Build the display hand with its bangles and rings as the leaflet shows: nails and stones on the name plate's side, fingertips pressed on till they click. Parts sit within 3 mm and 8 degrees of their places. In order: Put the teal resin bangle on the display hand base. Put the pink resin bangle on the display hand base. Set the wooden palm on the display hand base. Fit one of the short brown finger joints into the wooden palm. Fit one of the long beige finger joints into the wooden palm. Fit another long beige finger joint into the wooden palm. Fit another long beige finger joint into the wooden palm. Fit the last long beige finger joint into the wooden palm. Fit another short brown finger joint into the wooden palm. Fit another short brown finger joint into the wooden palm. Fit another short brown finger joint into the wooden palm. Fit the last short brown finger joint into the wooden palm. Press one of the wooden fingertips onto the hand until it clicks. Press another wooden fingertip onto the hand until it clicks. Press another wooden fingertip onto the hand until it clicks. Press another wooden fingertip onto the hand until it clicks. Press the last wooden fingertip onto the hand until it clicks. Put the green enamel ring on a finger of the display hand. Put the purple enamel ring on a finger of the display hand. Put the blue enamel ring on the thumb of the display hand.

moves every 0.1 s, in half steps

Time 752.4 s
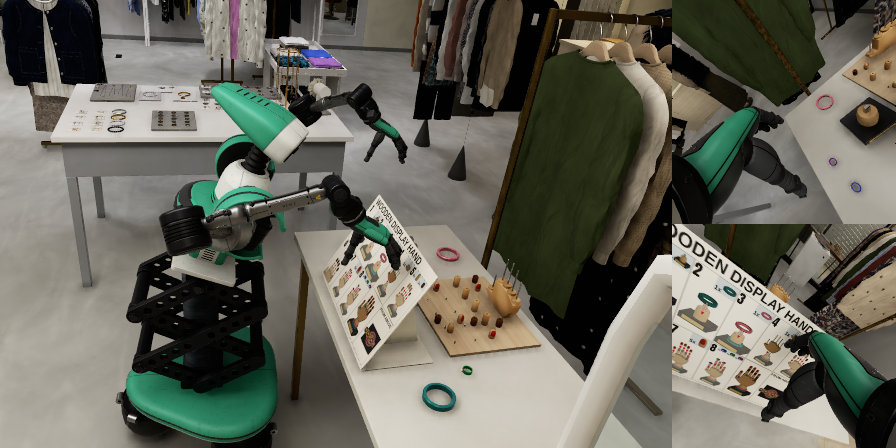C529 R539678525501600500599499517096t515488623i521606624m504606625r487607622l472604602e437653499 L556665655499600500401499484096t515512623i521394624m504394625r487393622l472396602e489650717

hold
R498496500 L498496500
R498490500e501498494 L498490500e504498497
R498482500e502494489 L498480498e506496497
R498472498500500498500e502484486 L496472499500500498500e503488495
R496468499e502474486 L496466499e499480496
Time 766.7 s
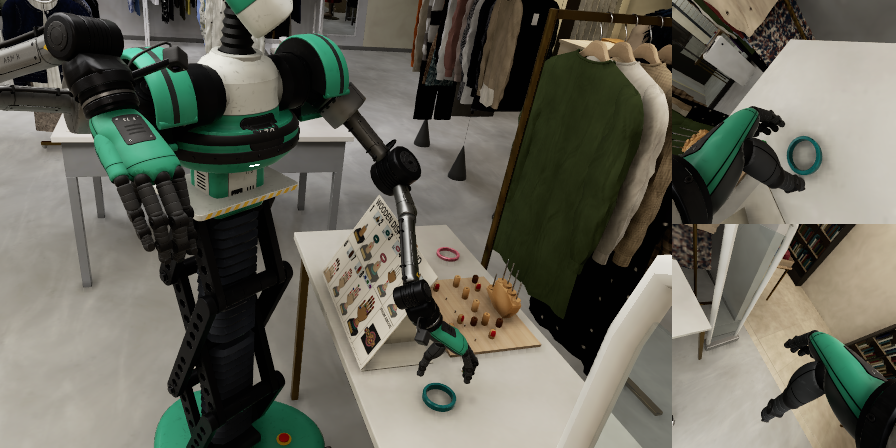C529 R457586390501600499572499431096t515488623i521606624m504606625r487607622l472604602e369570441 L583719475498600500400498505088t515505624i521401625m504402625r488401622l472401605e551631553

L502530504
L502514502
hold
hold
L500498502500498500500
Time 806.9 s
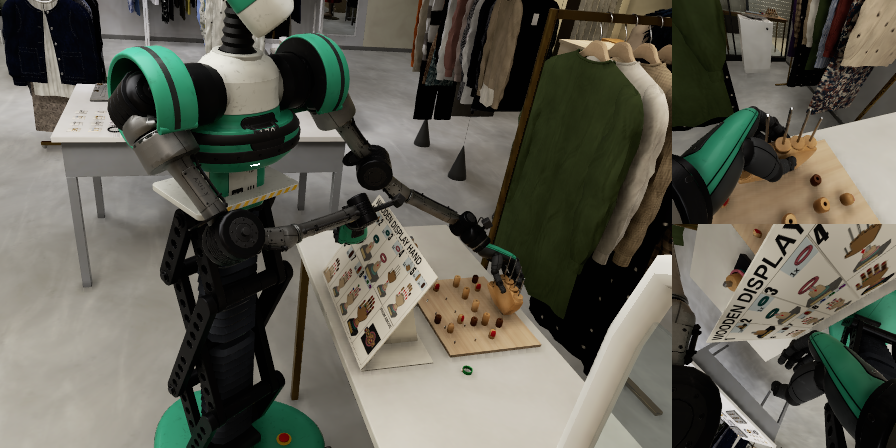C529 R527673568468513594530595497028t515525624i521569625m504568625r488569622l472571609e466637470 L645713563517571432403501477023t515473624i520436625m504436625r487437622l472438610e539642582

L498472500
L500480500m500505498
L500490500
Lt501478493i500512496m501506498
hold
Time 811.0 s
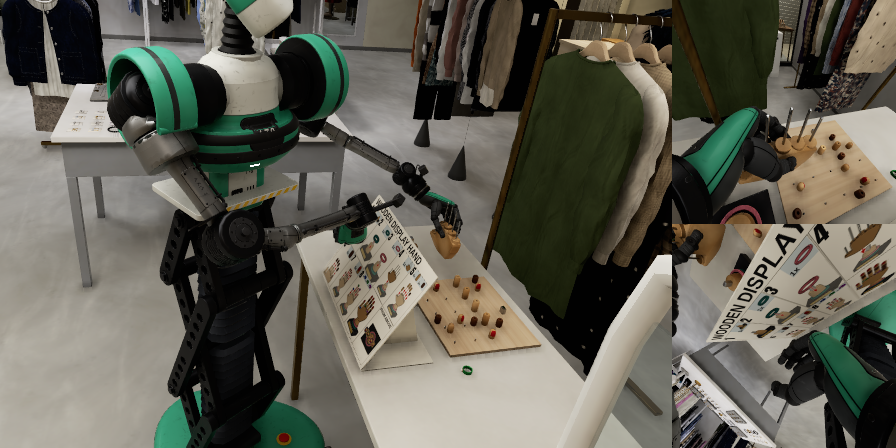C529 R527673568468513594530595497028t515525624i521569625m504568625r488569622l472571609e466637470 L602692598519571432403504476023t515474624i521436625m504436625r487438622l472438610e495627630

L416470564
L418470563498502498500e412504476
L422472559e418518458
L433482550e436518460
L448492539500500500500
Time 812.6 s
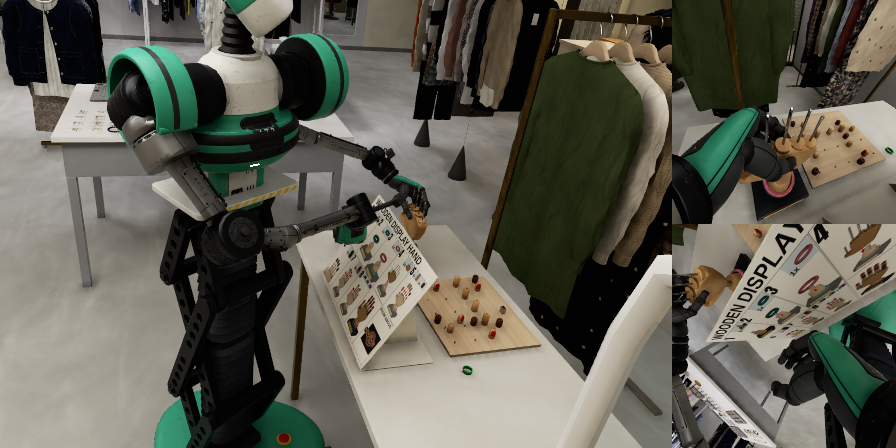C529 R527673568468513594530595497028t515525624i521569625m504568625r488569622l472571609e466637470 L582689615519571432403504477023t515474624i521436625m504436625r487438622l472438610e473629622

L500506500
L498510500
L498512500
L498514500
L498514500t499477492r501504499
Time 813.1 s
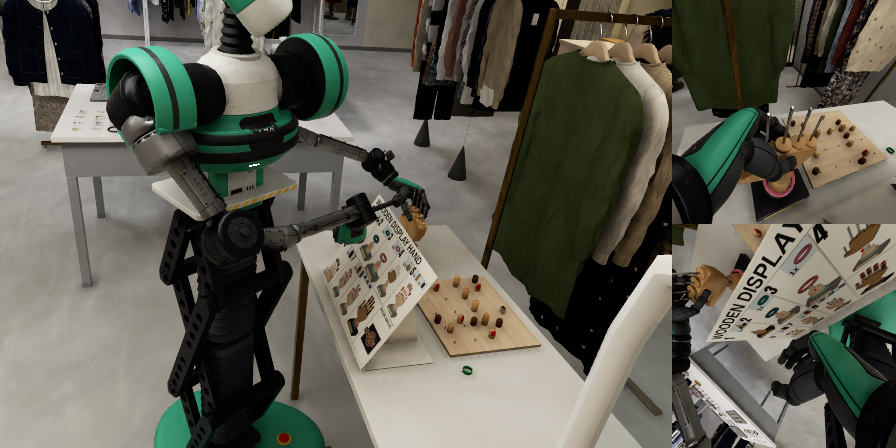C529 R526673568468513594530595497028t515525624i521569625m504568625r488569622l472571609e466637470 L582691615520571432403504476022t516473624i521435625m504436625r487438621l472438610e474631621

Lt498476492i499513496
Lt498475491i499514495m500506498
L498512500t498474491i499515495m500507498r501505498
hold
L498508500t498473491i500516495
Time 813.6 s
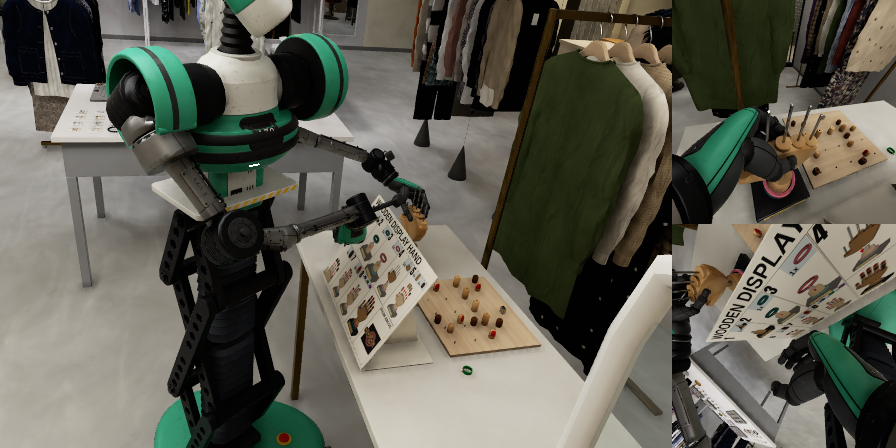C529 R526673568468513594530595497028t515525624i521569625m504568625r488569622l472571609e466637470 L582691615520571432403505476022t517472624i521435625m504436625r488438621l472438610e474631621

L498502500r500504499
L498496500t497474491
L498492500t497475491i499514495
L500490500t498476492i499513496m500506498l501502499
Lt498477492i499512496
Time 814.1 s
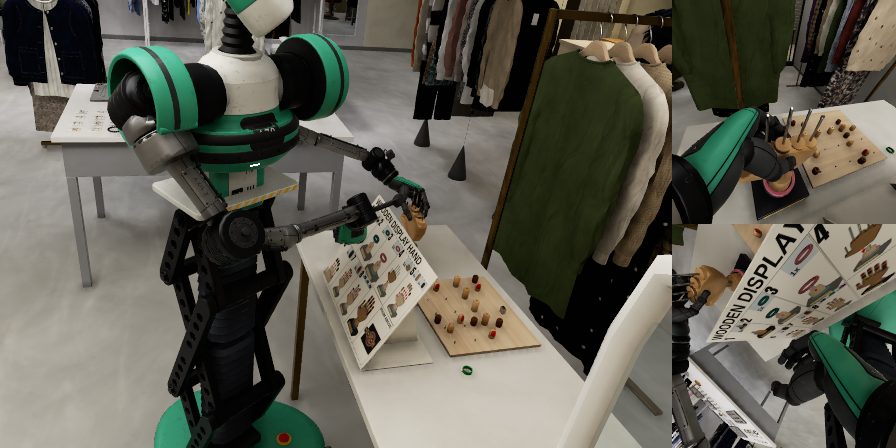C529 R527673568468513594530595497028t515525624i521569625m504568625r488569622l472571609e466637470 L582690615519571432403504476022t515473624i522435625m504436626r487437622l472438609e473630622

Lt498478493
Ll500501500
Lt498479493i499511497
Lm501505498
hold
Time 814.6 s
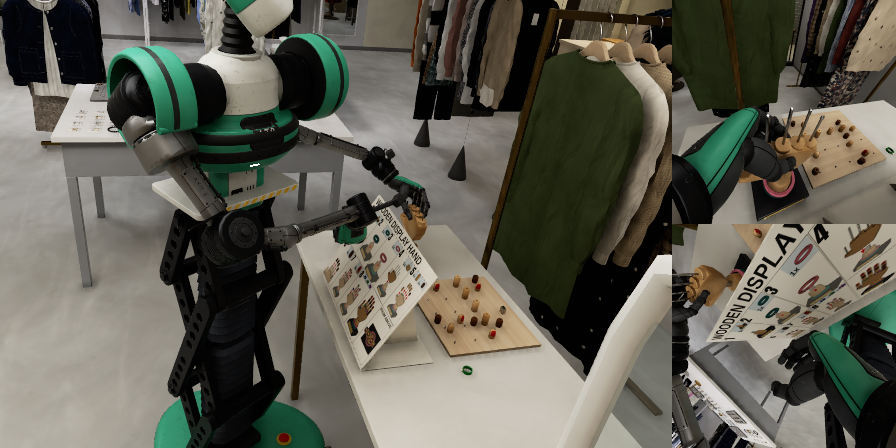C529 R527673568468513594530595497028t515525624i521569625m504568625r488569622l472571609e466637470 L582690615519571432403504477023t515473624i521435625m503436626r487437622l472438609e473630622

hold
L498498500
hold
L498498500
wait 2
L500498500
L502498498498498502500
L502500498
L500502500
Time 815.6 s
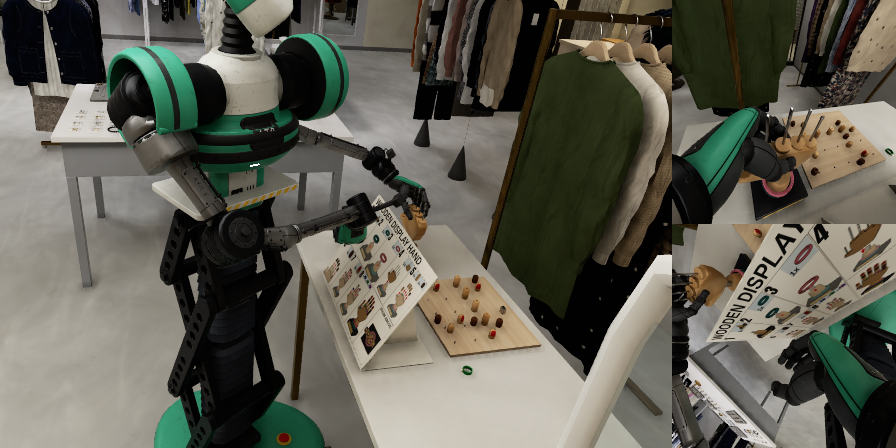C529 R527673568468513594530595497028t515525624i521569625m504568625r488569622l472571609e466637470 L582690615519570432403503476023t514473624i521435625m504436626r487437622l472438609e473629622

L500504500
L500506500
L500508500t500478493
L498508500
hold
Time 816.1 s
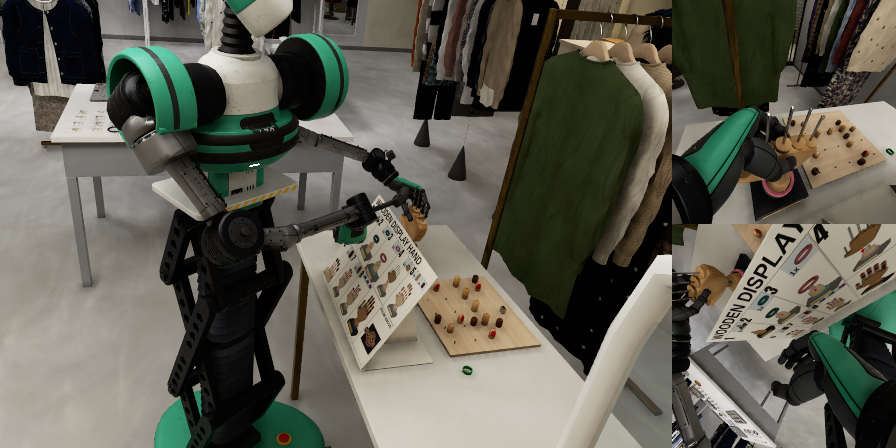C529 R526673568468513594530595497028t515525624i521569625m504568625r488569622l472571609e466637470 L582691615520570431403503476023t515473624i521435625m504436625r487437622l472438609e474630621

hold
Lt499477492i499512496m500506498
hold
hold
L498498500t498476492i500513496
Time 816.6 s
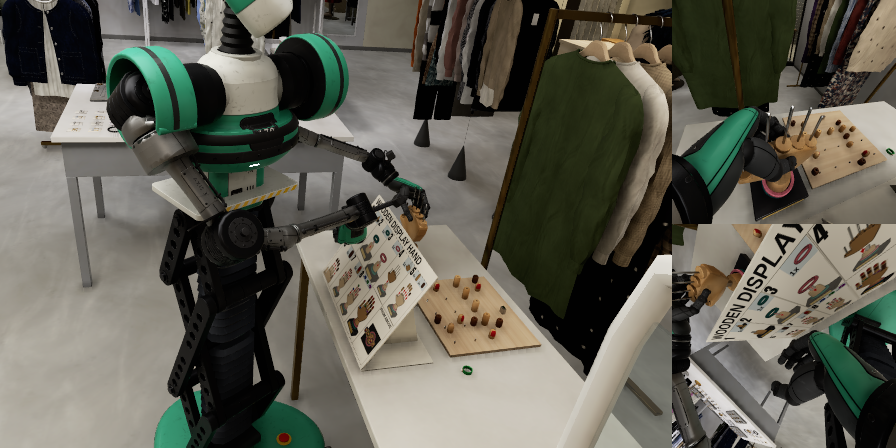C529 R526673568468513594530595497028t515525624i521569625m504568625r488569622l472571609e466637470 L582691615520570432403503476022t516473624i521435625m504436625r487437622l472438609e474630621

L498490500i500514496
L500488500
Lt499476492i499513496
L500496500
Lt499478493i500512496
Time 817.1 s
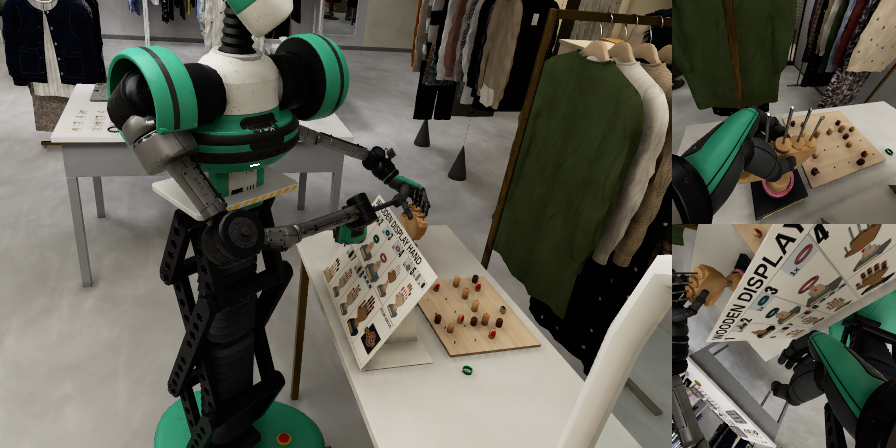C529 R527673568468513594530595497028t515525624i521569625m504568625r488569622l472571609e466637470 L582689615519570432403503476023t515473624i521435625m504436625r487437622l472438609e473629622

hold
hold
hold
Lt499479493i499511497m501505498
L500498500
hold
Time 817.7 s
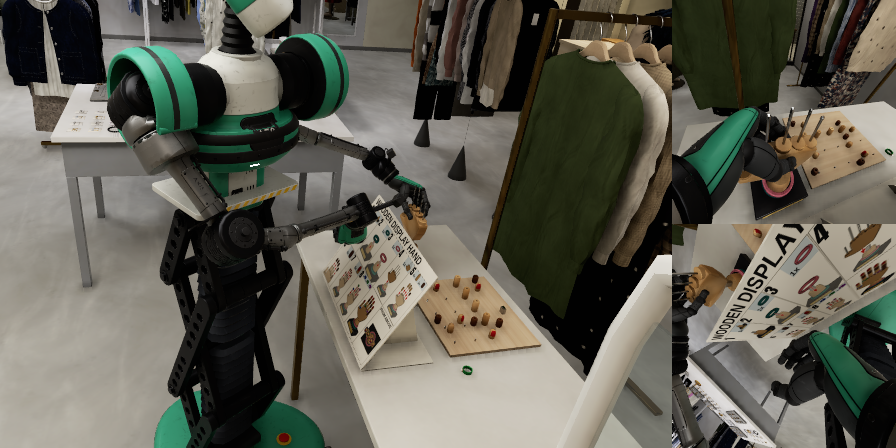C529 R527673568468513594530595497028t515525624i521569625m504568625r488569622l472571609e466637470 L582689615519570432403503476023t515474624i521436625m504436625r487437622l472438609e473629622

Lt499478493m500505498l501501500
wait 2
L498500502
L494500501
L494500501
L496502502
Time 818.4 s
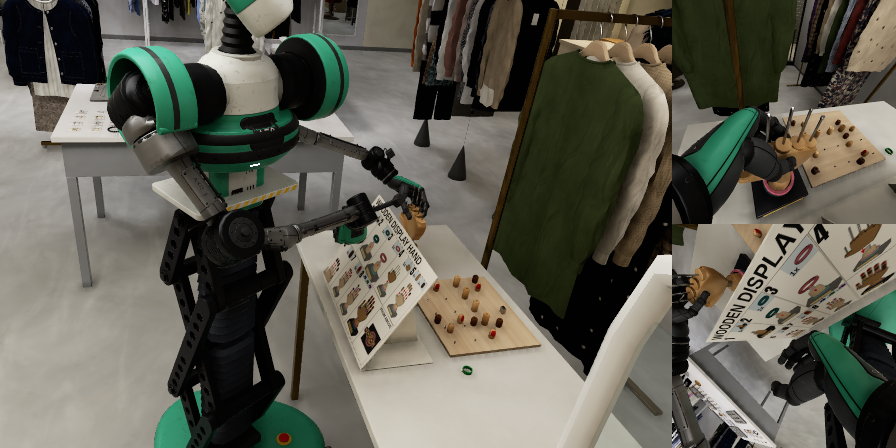C529 R527673568468513594530595497028t515525624i521569625m504568625r488569622l472571609e466637470 L581690615519570432403503476023t515473624i521435625m504436625r487437622l473438609e473629622

L500504500
L500506500
L500508500
L498508500
L498506500
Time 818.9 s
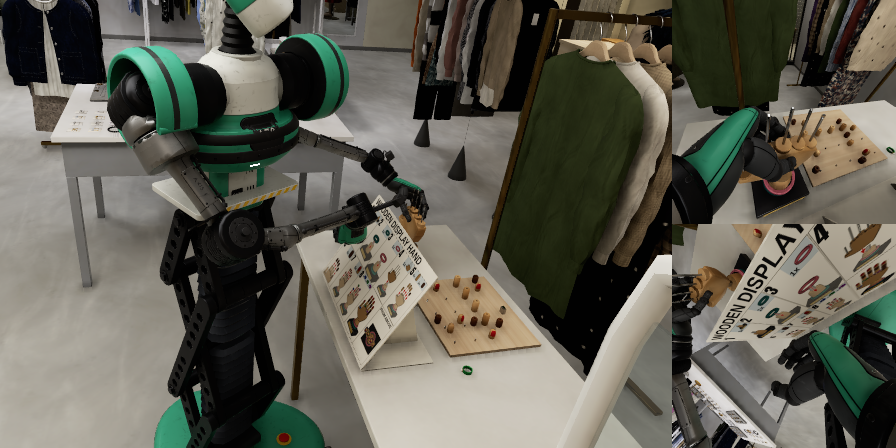C529 R527673568468513594530595497028t515525624i521569625m504568625r488569622l472571609e466637470 L581692615519570432403503476023t515474624i521436625m504436625r487437622l473438609e473631621

hold
hold
hold
L500512498
L500526498e510508497
L500530498
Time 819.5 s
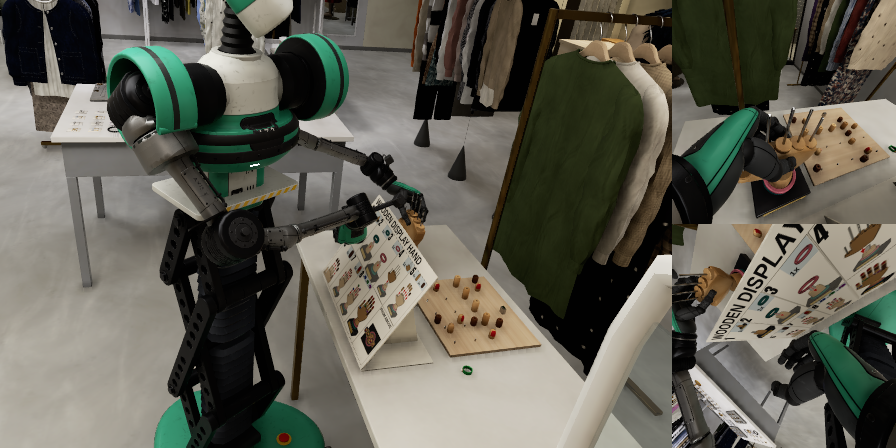C529 R526673568468513594530595497028t515525624i521569625m504568625r488569622l472571609e466637470 L581695615519570432403503476023t515474624i521436625m504436625r487437622l473438609e474632620

L500522500t500479493l499501500
L500512498
hold
hold
Lt500483495i500509497m500504499r500503499l500499500
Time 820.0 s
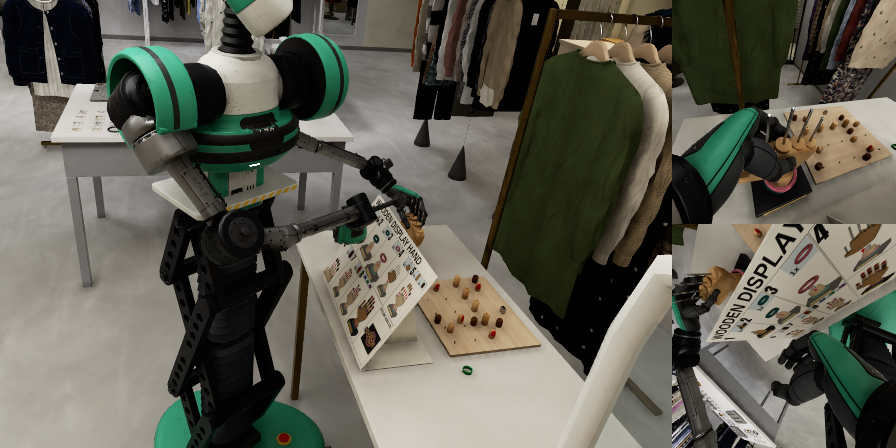C529 R526673568468513594530595497028t515525624i521569625m504568625r488569622l472571609e466637470 L582697615519570432403503476023t515474624i521436625m504436625r487437622l472438610e475633619

Lt500494499i500503499m500501500r500501500l501500500
Lt500501500i500499500m500499500r500499500l500499500
Lt500501500i500499500m500499500r500499500
Lt500501500i500498500m500498500r500498500l500498500
Lt500502500i500498500m500497500r500497500l500497500
Lt500505500i500494500m500493500r500493500l500493500
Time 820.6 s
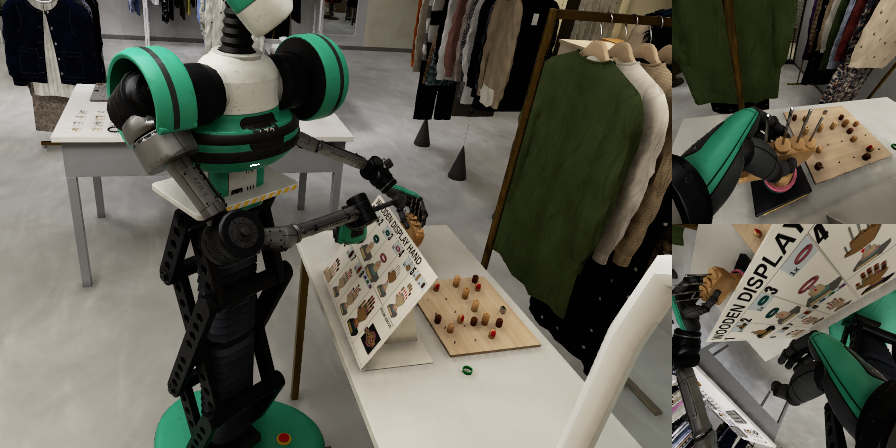C529 R526673568468513594530595497028t515525624i521569625m504568625r488569622l472571609e466637470 L582697615519570432403503476028t515476624i521433625m504433626r487435622l472436610e475633620

Lt500508500i500491500m500490500r500490500l499486500
Lt500506500r500491500l500487500
Lt500503500
hold
hold
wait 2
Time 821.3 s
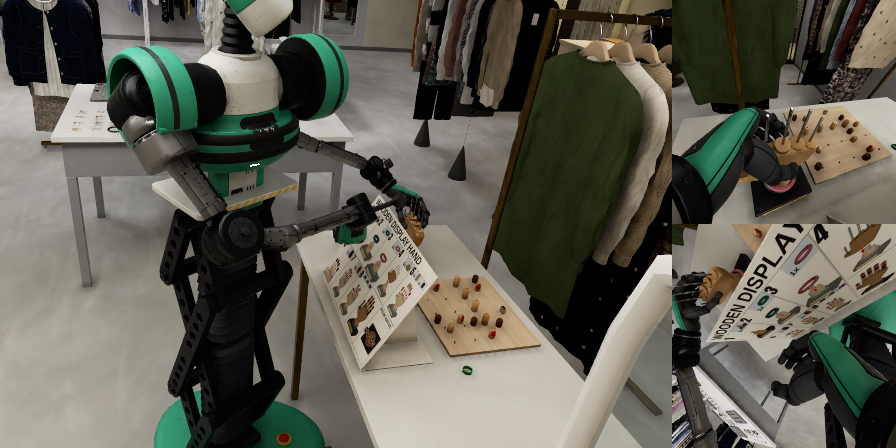C529 R526673568468513594530595497028t515525624i521569625m504568625r488569622l472571609e466637470 L582697615519570432403503476045t515483624i521424625m504423626r487424622l472421610e475633620

L497488512
L494474526
L488460539
L486456543
L488458541
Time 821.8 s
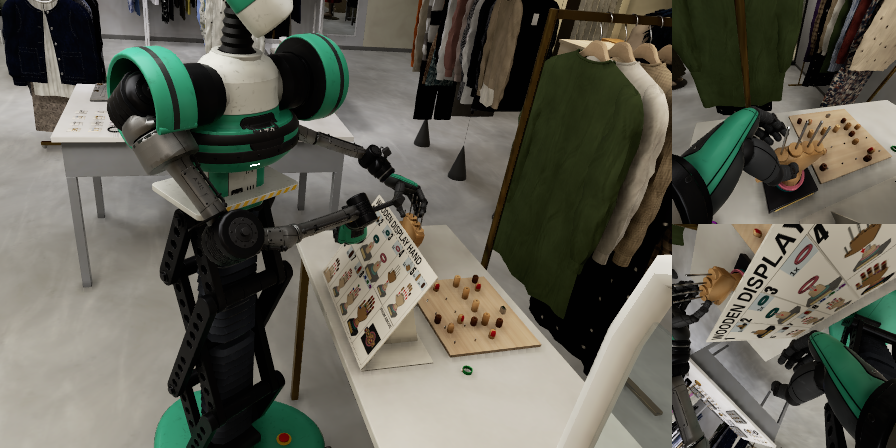C529 R526673568468513594530595497028t515525624i521569625m504568625r488569622l472571609e466637470 L579690622519571432403503476045t515483624i521424625m504423626r487424622l472421610e474630622

L491464533
L494474524
L495484514
hold
L500498502
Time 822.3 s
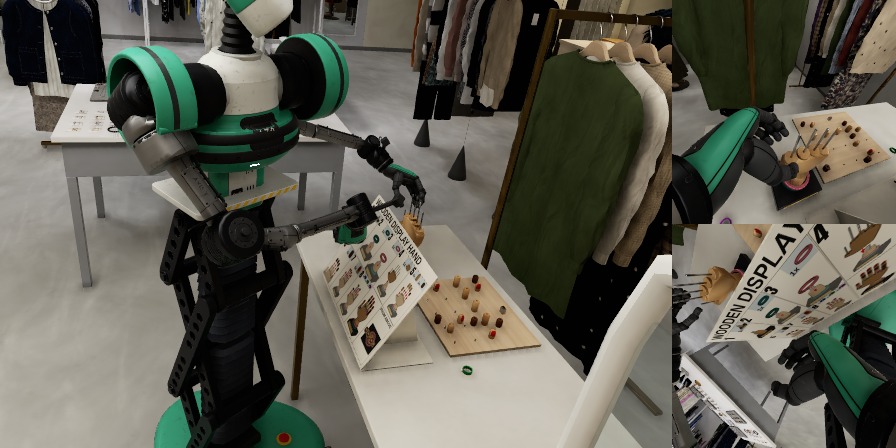C529 R526673568468513594530595497028t515525624i521569625m504568625r488569622l472571609e466637470 L578685627519571432403503476045t515483624i521424625m504423626r487424622l472421610e472627624

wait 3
Li500498500
Lt500506501i500491501m500495500r501505498l500502499
Lt500517501i501481501m501486501r501520487l503516496
Lt501522500i502479500m502477500r502536464l506535482
Lt501521498i502481498m502476499r502529455l506537461
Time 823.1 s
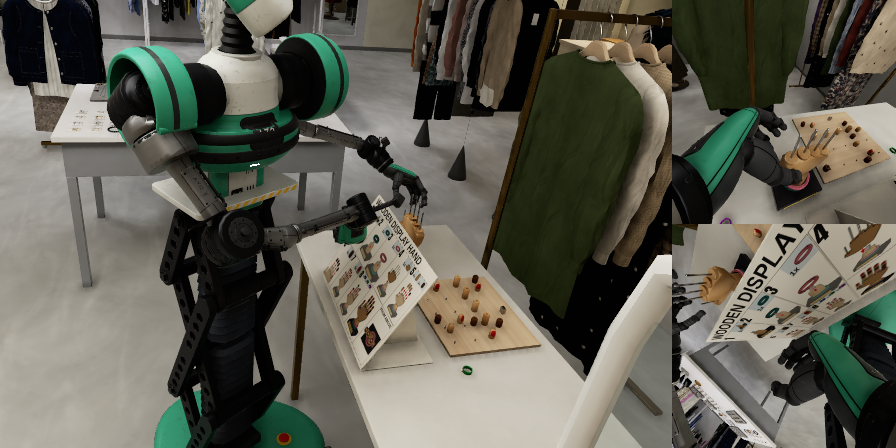C529 R526673568468513594530595497028t515525624i521569625m504568625r488569622l472571609e466637470 L578685627519570432403503476076t515498625i522406627m505409627r488447606l475440604e473627624

Lt500514498i501489498r502513461l503521456
Lm501493499r501501480l500504472
Ll500499489
Lr500500498l501499497
L500486498r500500499
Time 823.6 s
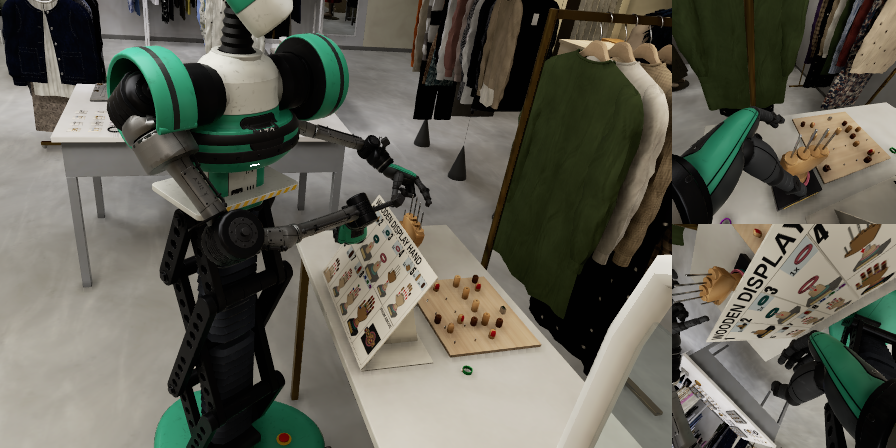C529 R526673568468513594530595497028t515525624i521569625m504568625r488569622l472571609e466637470 L578685627519570432403503476096t515512623i523395624m506394625r490460567l479461561e473627624

L500462498
L507440487504504498500t500490501i500505501m500506500
L519426466508512497500t500484501i500511501m500511500e493484509
L534440443515522493500t500485501i500512500m500512500e510510497
L541476428519528492500t500487500i500511500m500512500e530538485
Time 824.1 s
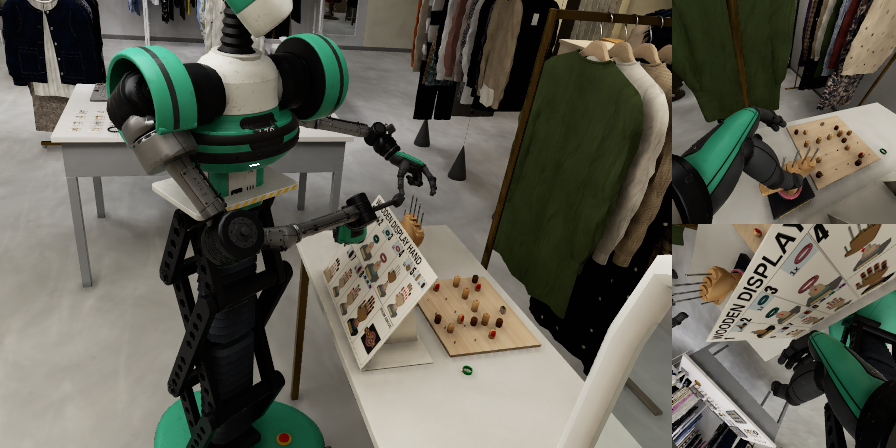C529 R526673568468513594530595497028t515525624i521569625m504568625r488569622l472571609e466637470 L581672621516574434402506483078t515498624i523406626m506404625r490460566l479461560e471624625

L546512418521530492500t500487500i500511500m500512500e542546482
L548532414523532492500t500486500i500512500m500512500
L546540414523532492500t500487500i500511500m500512500
L546542416523532490500t500490500i500512500m500512500
L544542416523530490500t500493500i500512500m500512500
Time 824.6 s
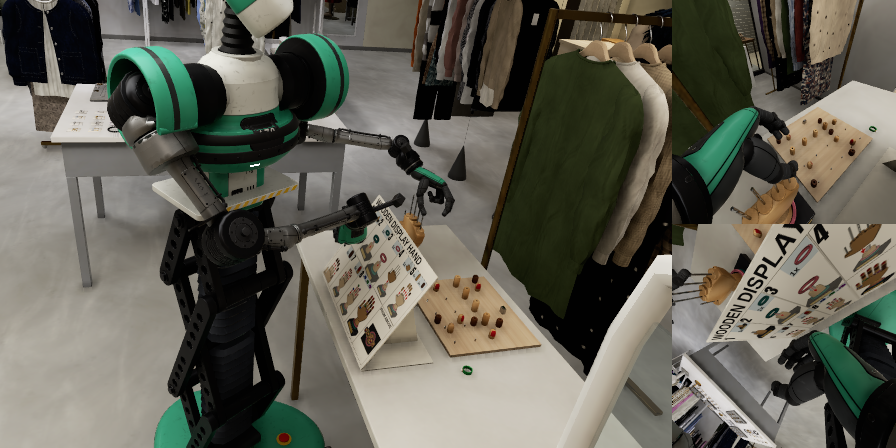C529 R527673568468513594530595497028t515525624i521569625m504568625r488569622l472571609e466637470 L592680600505584447402514512041t515479624i523423626m506423625r490460566l479461560e484632623

L544540414523530490500t500498500i500502500m500502500r500500499
L544542414523530492500t501487497i500506499m500506498r500500497l500500498
L544542416523530492500t500499500i500503500m500503500r499500500l500501500
L544542416523530490500t501494499i500506499m500505499r500500499l500500499
L544542416523532490500t500505501i501500500m500500501r500500501l500500501
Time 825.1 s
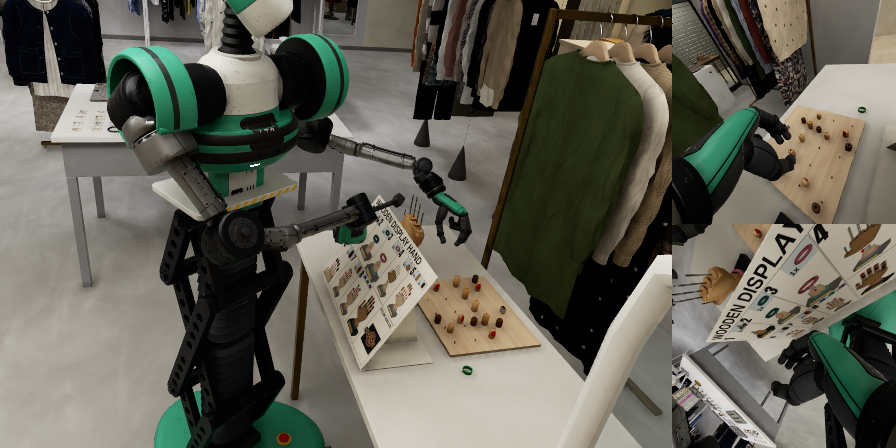C529 R527673568468513594530595497028t515525624i521569625m504568625r488569622l472571609e466637470 L603691579500593463410516541024t515471624i523432625m506432625r490460565l479461559e501636621

L544542414523532490500m500500501
L544542416523530490500
L544542414523530490500
L542542416523530490500
L542546416521530490500
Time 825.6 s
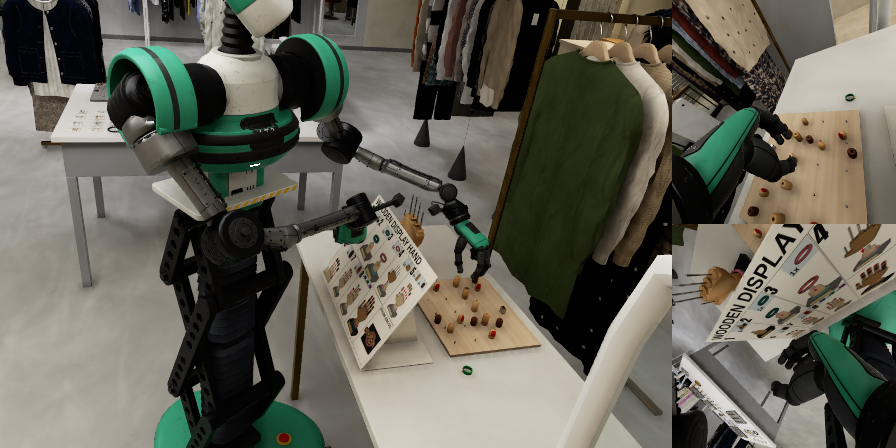C529 R527673568468513594530595497028t515525624i521569625m504568625r488569622l472571609e466637470 L613703558500598482426512566028t515474624i524432625m506432626r490460566l479461560e521639612

L540552419521530492500
L532558433517524494500
L522562454513516495500
L508556475506508497500
L501540488
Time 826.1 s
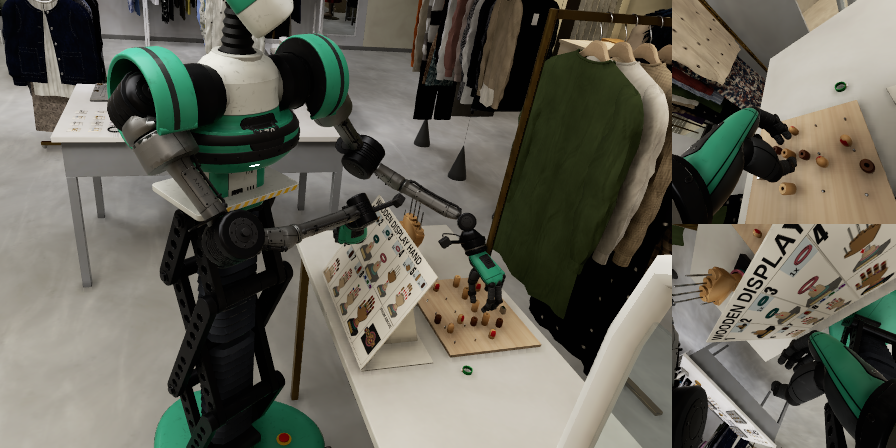C529 R527673568468513594530595497028t515525624i521569625m504568625r488569622l472571609e466637470 L621718544503600495440506579028t515475624i524432625m506432626r490460566l479461560e534641596

L498524498
hold
hold
hold
hold
hold
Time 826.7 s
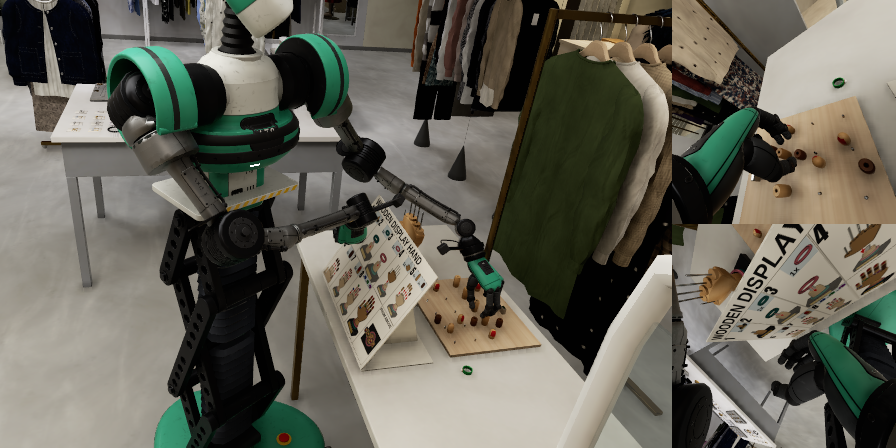C529 R527673568468513594530595497028t515525624i521569625m504568625r488569622l472571609e466637470 L621721544503600495440506579028t515475624i524432625m506432626r490460566l479461560e534642594

Le509490511
L502498500e522474526
L502498502e533460533
Le535456531
Le536456525
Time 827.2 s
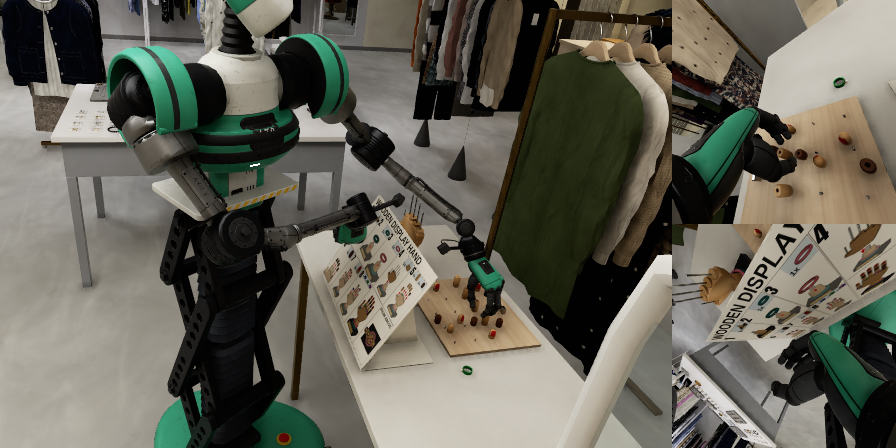C529 R527673568468513594530595497028t515525624i521569625m504568625r488569622l472571609e466637470 L621721544503600495440506579028t515475624i524432625m506432626r490460566l479461560e540635600

L500500502500500500500e534458519
Le533458513
L502498502e531460507
L502496502e530462505
Le526466500
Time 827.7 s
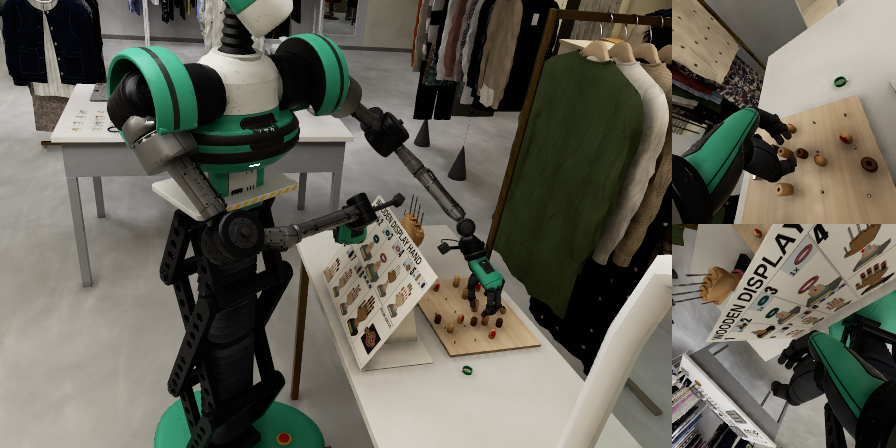C529 R527673568468513594530595497028t515525624i521569625m504568625r488569622l472571609e466637470 L621721544503600495440506579028t515475624i524432625m506432626r490460566l479461560e549625602

Le524470498
L500498500500500498500e522472496
Le520476496
L500498500e519478494
Le519480492
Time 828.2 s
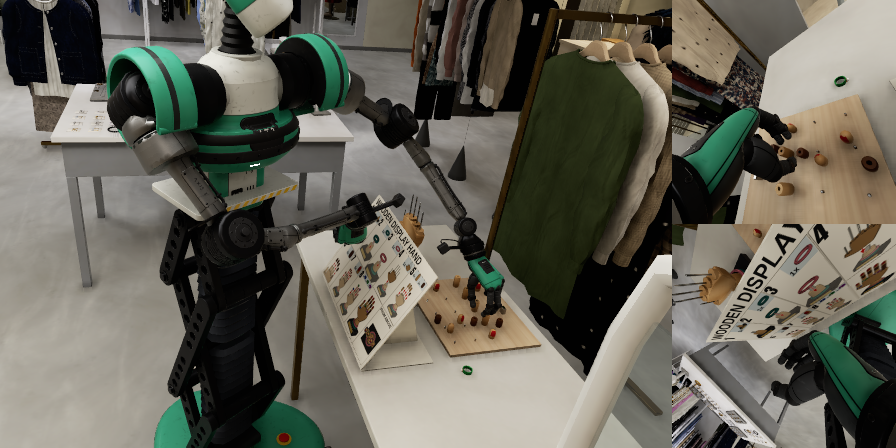C529 R526673568468513594530595497028t515525624i521569625m504568625r488569622l472571609e466637470 L620721544504600495440506580028t515475624i524432625m506432626r490460566l479461560e554619601

Le517482492
Le515484491
L500498500
L502498500e509490493
hold
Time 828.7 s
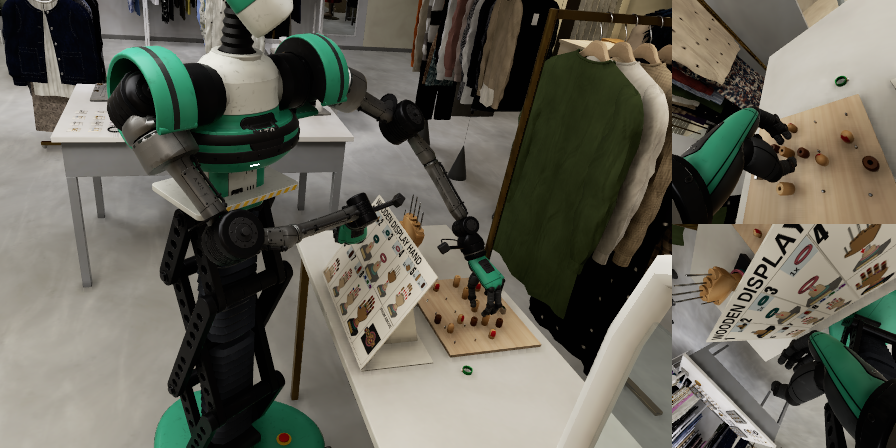C529 R527673568468513594530595497028t515525624i521569625m504568625r488569622l472571609e466637470 L621721544504600495440506580028t515475624i524432625m506432626r490460566l479461560e557615600

hold
L498500500
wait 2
L496506498500508500500
L492516497500516500500
L488522497502522500500
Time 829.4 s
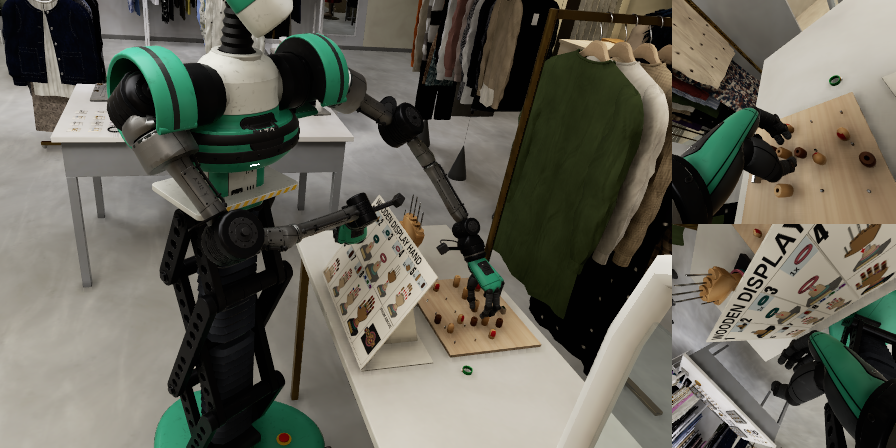C529 R526673568468513594530595497028t515525624i521569625m504568625r488569622l472571609e466637470 L620723544503600494445506584028t515475624i524432625m506432626r490460566l479461560e556617599

L488524497502522500500e485536485
L490528497500518500500
L494532499500510500500
L498526500500504500500
L498518498
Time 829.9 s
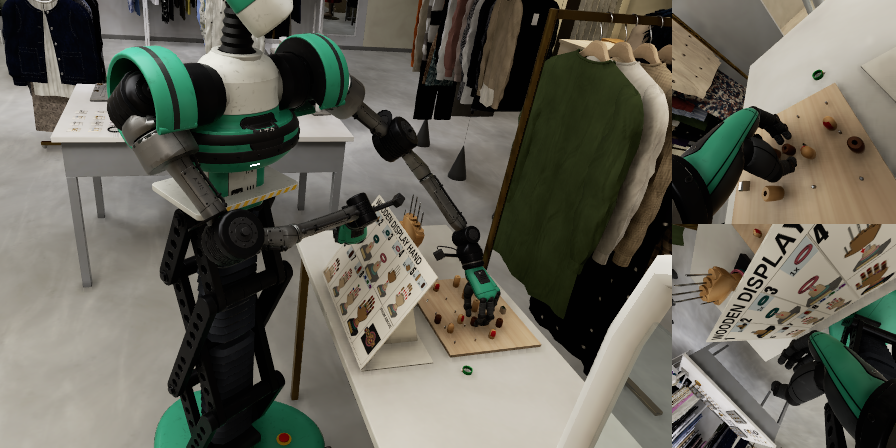C529 R527673568468513594530595497028t515525624i521569625m504568625r488569622l472571609e466637470 L618729543503600495455506589028t515475624i524432625m506432626r490460566l479461560e553625593

hold
L500502500
hold
Lt500496500i499504500m500506499
hold
Lt500496500i500504500m500505500
